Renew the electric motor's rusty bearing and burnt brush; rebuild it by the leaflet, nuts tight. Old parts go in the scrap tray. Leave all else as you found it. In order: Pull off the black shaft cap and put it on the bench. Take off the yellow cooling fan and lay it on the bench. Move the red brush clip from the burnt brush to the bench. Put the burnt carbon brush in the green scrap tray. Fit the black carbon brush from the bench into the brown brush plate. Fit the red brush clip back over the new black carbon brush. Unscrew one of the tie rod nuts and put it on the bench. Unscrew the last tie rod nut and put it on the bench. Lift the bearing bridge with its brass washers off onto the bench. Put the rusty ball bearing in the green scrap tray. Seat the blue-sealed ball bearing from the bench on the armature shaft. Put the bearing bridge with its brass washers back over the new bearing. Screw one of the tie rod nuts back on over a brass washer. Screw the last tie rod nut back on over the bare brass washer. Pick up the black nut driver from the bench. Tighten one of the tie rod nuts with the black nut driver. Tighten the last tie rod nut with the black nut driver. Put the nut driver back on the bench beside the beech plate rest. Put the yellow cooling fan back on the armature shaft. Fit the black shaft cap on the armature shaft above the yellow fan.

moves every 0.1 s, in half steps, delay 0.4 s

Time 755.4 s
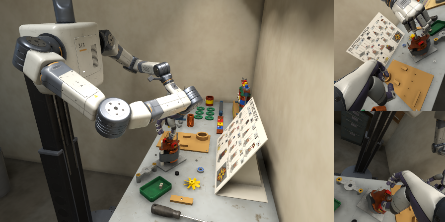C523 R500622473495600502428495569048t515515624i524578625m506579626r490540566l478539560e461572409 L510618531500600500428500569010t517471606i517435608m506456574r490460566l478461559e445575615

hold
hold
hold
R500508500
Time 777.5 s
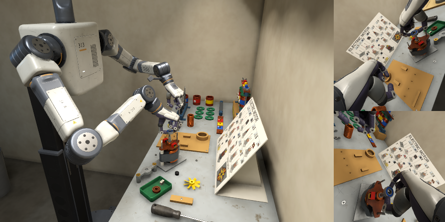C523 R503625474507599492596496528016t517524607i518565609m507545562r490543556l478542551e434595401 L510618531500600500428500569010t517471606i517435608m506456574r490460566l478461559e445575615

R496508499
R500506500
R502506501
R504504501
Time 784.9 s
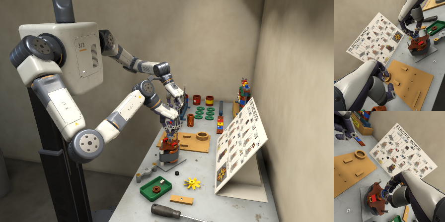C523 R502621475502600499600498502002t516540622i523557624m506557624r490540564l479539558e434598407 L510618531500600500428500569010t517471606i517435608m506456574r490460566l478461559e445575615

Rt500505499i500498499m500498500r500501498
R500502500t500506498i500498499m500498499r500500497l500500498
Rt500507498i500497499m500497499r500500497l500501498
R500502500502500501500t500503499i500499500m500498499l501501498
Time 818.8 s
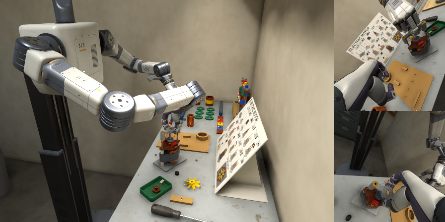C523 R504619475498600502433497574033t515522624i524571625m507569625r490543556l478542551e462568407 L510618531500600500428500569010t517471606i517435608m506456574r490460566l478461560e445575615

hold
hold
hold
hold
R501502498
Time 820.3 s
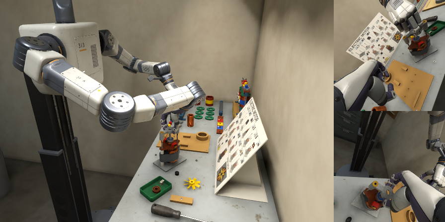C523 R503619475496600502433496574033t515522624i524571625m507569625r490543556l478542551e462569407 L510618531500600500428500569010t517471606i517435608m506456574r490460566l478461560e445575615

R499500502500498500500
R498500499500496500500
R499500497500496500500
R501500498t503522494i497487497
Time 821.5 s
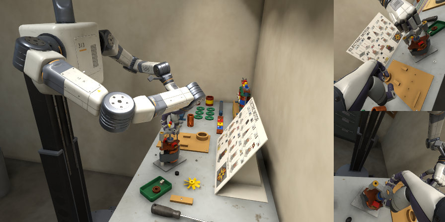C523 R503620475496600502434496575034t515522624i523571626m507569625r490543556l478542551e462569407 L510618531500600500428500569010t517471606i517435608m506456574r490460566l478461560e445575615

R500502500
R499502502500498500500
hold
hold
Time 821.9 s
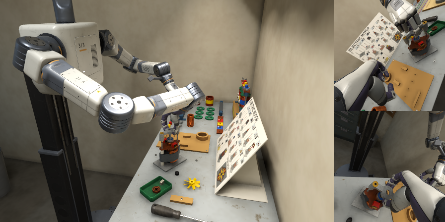C523 R503620475496600502434496575034t515522624i523571626m507569625r490543556l478542551e461569407 L510618531500600500428500569010t517471606i517435608m506456574r490460566l478461560e445575615

hold
hold
hold
hold
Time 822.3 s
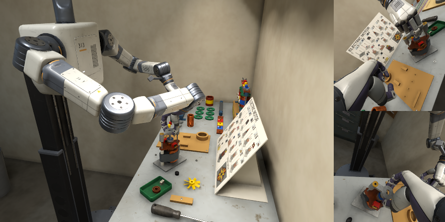C523 R503621475496600502433496574034t515522624i523571626m507569625r490543556l478542551e462569408 L510618531500600500428500569010t517471606i517435608m506456574r490460566l478461560e445575615

R500504500
R500510500
R500514500
R500514500
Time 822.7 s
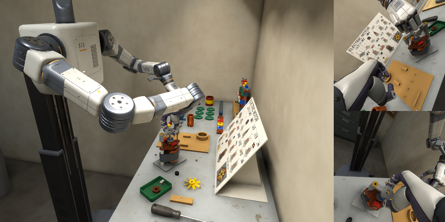C523 R503620475496600502433496574034t515522624i523571626m507569625r490543556l478542551e462569408 L510618531500600500428500569010t517471606i517435608m506456574r490460566l478461560e445575615

R498514499
R498514499
R498516499
R500514500
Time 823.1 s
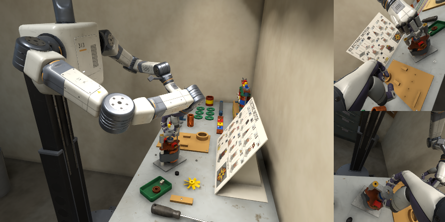C523 R503623475496600502433496574034t515522624i523571626m507569625r490543556l478542551e461570408 L510618531500600500428500569010t517471606i517435608m506456574r490460566l478461560e445575615

R500512500
R500510500
R500506500
R500504500
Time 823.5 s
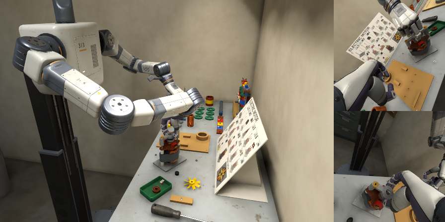C523 R503626475496600502433496574034t515522624i523571626m507569625r490543556l478542551e461572409 L510618531500600500428500569010t517471606i517435608m506456574r490460566l478461560e445575615

hold
R499502502
R497500501
R496500499t501522494
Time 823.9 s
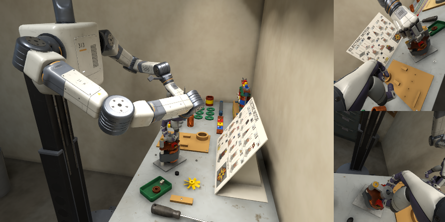C523 R503628475496600502433496574034t515522624i523571626m507569625r490543556l478542551e461572409 L510618531500600500428500569010t517471606i517435608m506456574r490460566l478461560e445575615

R497500497
R500500496
R503500499
R504502501
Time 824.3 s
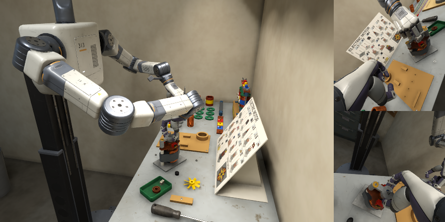C523 R503628475496600502433496574034t515522624i523571626m507569625r490543556l478542551e461572409 L510618531500600500428500569010t517471606i517435608m506456574r490460566l478461560e445575615

R501500503
R497500501
hold
R496500499
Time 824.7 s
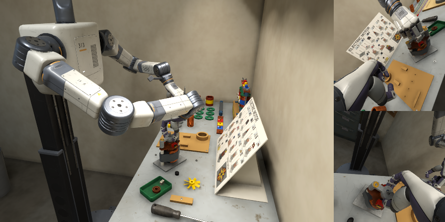C523 R503628475496600502433496575034t514522624i523571626m507569625r490543556l478542551e461572410 L510618531500600500428500569010t517471606i517435608m506456574r490460566l478461560e445575615

R499500497
R501502498
R501504498
R500504500
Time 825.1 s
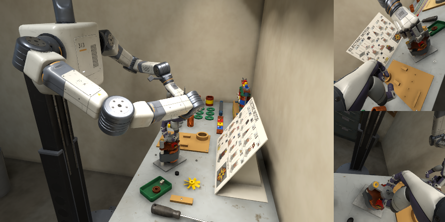C523 R502628475496600502433496575034t514522624i523571626m507569625r490543556l478542551e460573409 L510618531500600500428500569010t517471606i517435608m506456574r490460566l478461560e445575615

R500506500
R500508500
R498506499t503522495i499487497
R498506499e501496498
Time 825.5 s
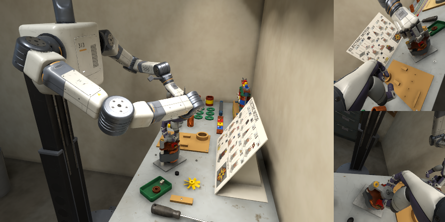C523 R503629474496600502433496575034t514522624i523571626m507569625r490543556l478542551e460573409 L510618531500600500428500569010t517471606i517435608m506456574r490460566l478461560e445575615

hold
hold
hold
R500500500
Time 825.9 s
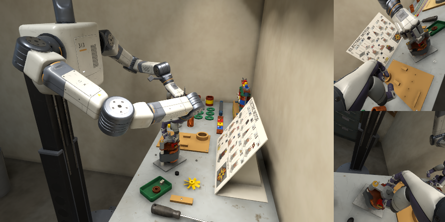C523 R503630475496600502433496575034t514522624i523570626m507569625r490543556l478542551e460573410 L510618531500600500428500569010t517471606i517435608m506456574r490460566l478461560e445575615

hold
hold
Rt504523494m499491498
R500500500
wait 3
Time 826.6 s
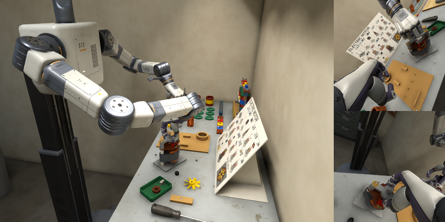C523 R503630475496600502433496575034t514522624i524570626m507569625r490543556l478542551e461572410 L510618531500600500428500569010t517471606i517435608m506456574r490460566l478461560e445575615

Rt503521494i499488497m500492497 L500498500
Rt501510498i499494499m500496499 L501490498
Rt500499500i500501500m500501500 L503482493500502500500t500501500i500499500
Rt500498500i500502500m500502500 L513496473500508500500
Rt500496500i500504500m500504500 L525520450501516498500
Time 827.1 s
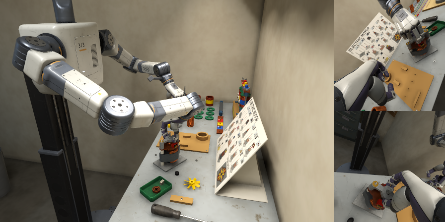C523 R503630475496600502433496574033t515522624i524570626m506569626r490543556l478542551e461572410 L510618531500600500428500569010t517471606i517435608m506456574r490460566l478461560e445575615

Rt500490500i500511500m500513500r500499502l500499502 L538540429503526499500
R501498498i500509500m500511500r500497504l500499503 L543550414503536499500
R501490498t500495500r501497505l501498506 L548556401501546496500
R501476498500502500500t501500500m500501500r500499506l501499503 L553558394502554494500
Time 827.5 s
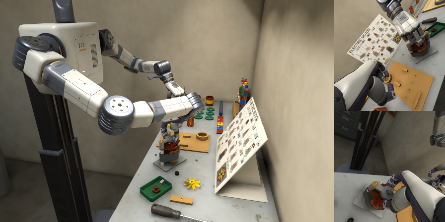C523 R502630475496600502433496574038t515519624i524572626m506571626r490543556l478542551e461572410 L511617527500600500430500572011t517471606i518434608m506456574r490460566l478461560e449579611

R501454498500506500500r500500504l501498503 L555560390502558494500
R498438493500512500500r500501503l501499503 L554560392500558496500
R492430476500526500500t500501500r500500502 L549562399500552496500
R484432458498542499500r500500502l500500502 L545560410500544496500
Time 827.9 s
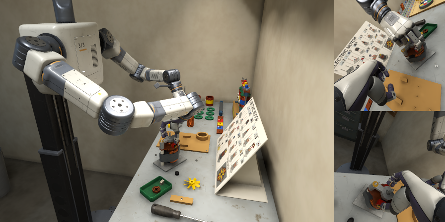C523 R503628474496600502433496575057t514511624i524582626m506582626r490540561l478540555e461572409 L521627509502600501452500588011t517472606i518434608m506456574r490460566l478461560e463588593

R479448443498556499500e447486403 L535560425500534496500
R476466440498562499500l500500501 L529558440500526496500
R476482440498566499500 L519556460500516496500
R476490444497564501500 L513550477501510498500
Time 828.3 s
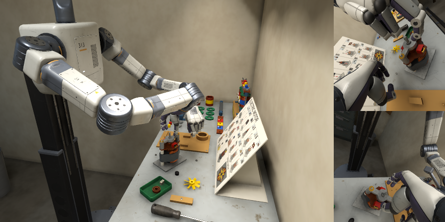C523 R502616472496600502444496583055t515512624i524582626m506581626r490540565l479539558e457569398 L531640488505600501489500599011t517472606i518434608m506456574r490460566l478461560e476591569

R479494447497564501500 L505542491
R481496450496566500500 L503530497
R481498450496566499500 L499516502
R479498449498566499500
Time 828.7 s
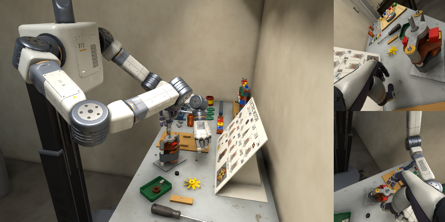C523 R497610459498600501484498599055t515512624i524582626m506581626r490540566l479539559e443567380 L537651477507600500506500600011t517472606i518434608m506456574r490460566l478461560e479591555

R479498449498564499500
R479500449497566501500
R479500447497564501500
R480502445497564501500
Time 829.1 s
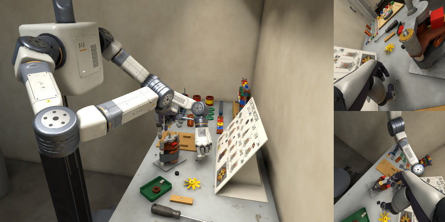C523 R493609449499600500530501595055t515512624i524582626m506581626r490540566l479539559e428565369 L537656476507600500507500600011t517472606i518434608m506456574r490460566l478461560e479591552

R480504445497562501500
R479506447498556499500
R481508450498548499500
R482514452499542502500
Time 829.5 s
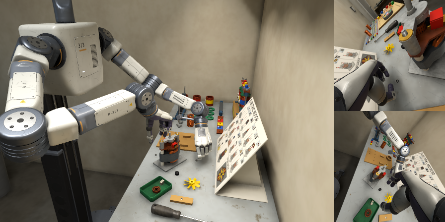C523 R489609438498600499569502572055t515512624i524582626m506581626r490540566l479539559e414562362 L537656476507600500507500600011t517472606i518434608m506456574r490460566l478461560e479591552

R485524460499534502500
R487530467498524499500
R492532482498514499500
R497526492e496500500
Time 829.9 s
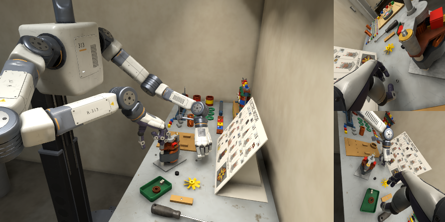C523 R485610427498600499591503542055t515512624i524582626m506581626r490540566l479539559e404560359 L537656476507600500507500600011t517472606i518434608m506456574r490460566l478461560e479591552

R500514500
R500504500
hold
hold
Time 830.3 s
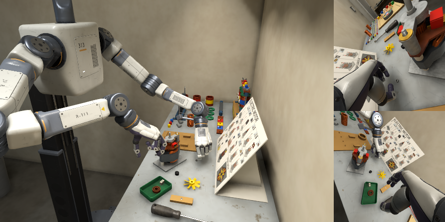C523 R482616422498600498596503527055t515512624i524582626m506581626r490540566l479539559e400560358 L537656476507600500507500600011t517472606i518434608m506456574r490460566l478461560e479591552

L498506499498490499500
L496510500498478499500
L492514503500468500500
L492516503500464500500
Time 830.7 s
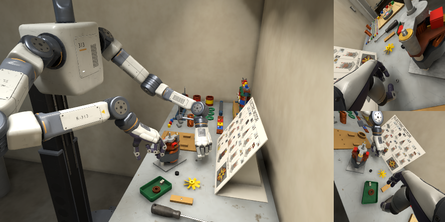C523 R482617422497600498596503527055t515512624i524582626m506581626r490540566l479539559e400560358 L537656476507600500507500600011t517472606i518434608m506456574r490460566l478461560e479591552

L495520502500468500500
L495522502500476500500
L498518499500488500500
L500516500
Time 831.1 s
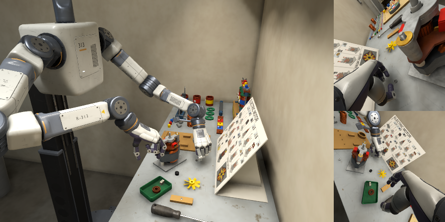C523 R482617422497600498596503527055t515512624i524582626m506581626r490540566l479539559e400560358 L536659476507600501487500599011t517472606i518434608m506456574r490460566l478461560e475594556

L500510500
hold
hold
Lt500495500i500505500
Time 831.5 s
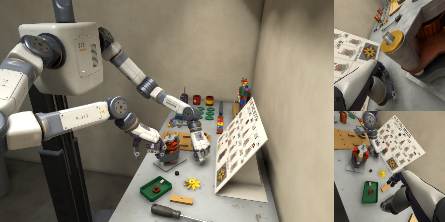C523 R482617421497600498596503527055t515512624i524582626m506581626r490540566l479539559e400560358 L536663477507600501476500597011t517472606i518434608m506456574r490460566l478461560e473597556

hold
Li501505500
Li501505500
Lt500499500i501505500
Lt500499500i500505500
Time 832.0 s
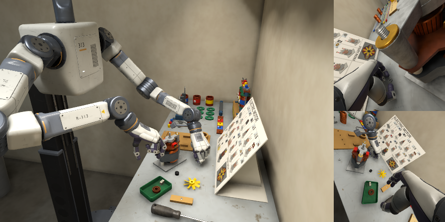C523 R482617422497600498596503527055t515512624i524582626m506581626r490540566l479539559e400560358 L535663477507600501477500597008t517469606i518436608m506456574r490460566l478461560e473597556

Lt500497500i500505500
Lt500497500i500505500
Lt500501499i500501499
Lt501498498i501503497m500500499r500500499l501500499
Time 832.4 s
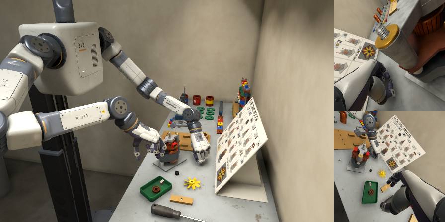C523 R482617422497600498596503527055t515512624i524582626m506581626r490540566l479539559e400560358 L535663477507600501477500597002t517466606i519442608m506456574r490460566l478461560e473597556

Lt501497498i501503497m500500497r500500497l501500497
Lt501496498i501504498
Lt500495498i501505498m500500497r500500497l501500497
Lt500494498m500500497r500500497l501500498
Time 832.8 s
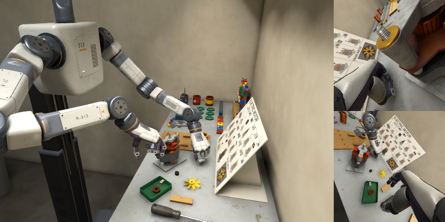C523 R482617422497600498596503527055t515512624i524582626m506581626r490540566l479539559e400560358 L535663477507600501477500597000t517466606i519445608m506456574r490460566l478461559e473597556

Li501506497m500500497l501500498
Lm500500497r500500497l500500498
hold
Lm500500497r500499497l500500498
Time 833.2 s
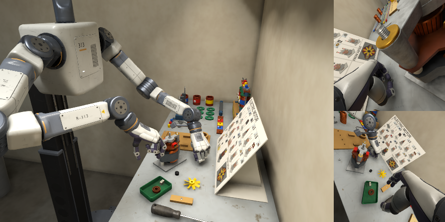C523 R482617422497600498596503527055t515512624i524582626m506581626r490540566l479539559e400560358 L535663477507600501477500597000t518465606i519445608m506456570r490460562l479461556e473597556

L500496500500498500500
L500484500m500500497r500499498l500499498
L500468500500496500500
L502454501500494500500
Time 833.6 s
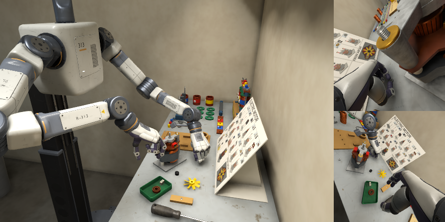C523 R482617422497600498596503527055t515512624i524582626m506581626r490540566l479539559e400560358 L535663477507600501477500597000t518465606i519445608m506456567r490460559l479461554e473597556

L498440499500490500500t501494497m500499499r500499499l500499499
L496426499500484500500
L493416497500478500500
L489408496500474500500r499499499l500499500
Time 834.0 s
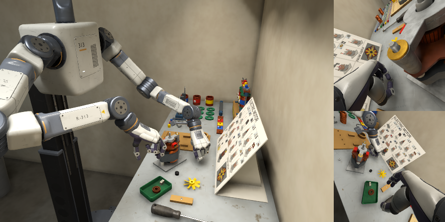C523 R482617422497600498596503527055t515512624i524582626m506581626r490540566l479539559e400560358 L535658477507600502474500597000t518465606i519445608m506456564r490459557l478460552e473596558

L482406495500470500500
L475408493500468500500
L469418492502464501500
L463430490502464501500
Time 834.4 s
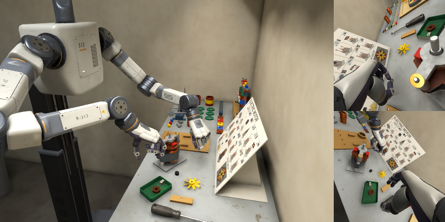C523 R482617422497600498596503527055t515512624i524582626m506581626r490540566l479539559e400560358 L534641476507600502460500592000t518465606i519445608m506455563r490458556l478459551e473595563

L459446489499464502500
L457460488499464502500
L455472489502462501500
L454482487502462501500
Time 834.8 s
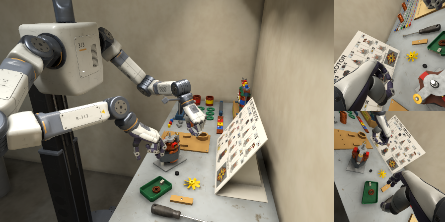C523 R482617422497600498596503527055t515512624i524582626m506581626r490540566l479539559e400560358 L528624475506600505439500580000t518465606i519445608m506455563r490458556l478458551e472596562

L452490486500464500500
L451496488500464500500
L449500487500464500500
L449502487502464501500
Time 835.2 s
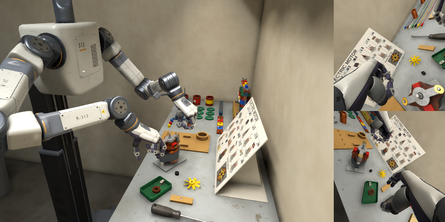C523 R482617422497600498596503527055t515512624i524582626m506581626r490540566l479539559e400560358 L519617473504600506421500561000t518465606i519445608m506455563r490458556l478458551e469600557

L447506486502466501500
L447508486500466500500
L449512487500470500500
L453518489502476501500
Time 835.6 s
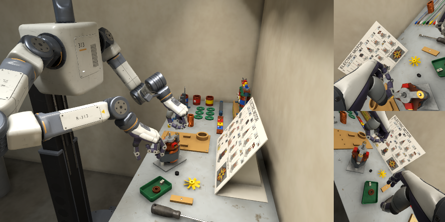C523 R482617422497600498596503527055t515512624i524582626m506581626r490540566l479539559e400560358 L509617470503600506408500539000t518465606i519445608m506455563r490458556l478458551e463604549

L460526491502480501500
L471534493500486500500
L484532496500492500500e486508503
L494528500
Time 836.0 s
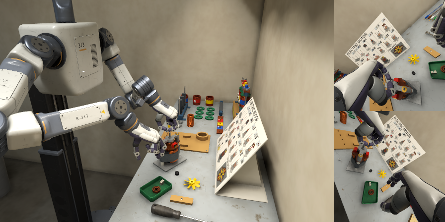C523 R482617421497600498596503527055t515512624i524582626m506581626r490540566l479539559e400560358 L498619468502600507402500518000t518465606i519445608m506455563r490458556l478458551e456608542

L502518501
hold
hold
hold
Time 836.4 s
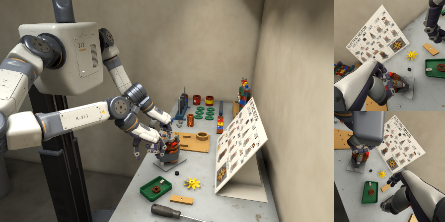C523 R482617422497600498596503527055t515512624i524582626m506581626r490540566l479539559e400560358 L494625467501600507401500511000t518465606i519445608m506455563r490458556l478458551e452610541

L499502502
L500504504
L500504504
L501504503
L500504500
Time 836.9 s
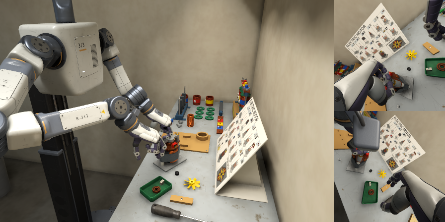C523 R482617421497600498596503527055t515512624i524582626m506581626r490540566l479539559e400560358 L494627467501600507401500512000t518465606i519445608m506455563r490458556l478458551e452610542

hold
L499502497
hold
hold
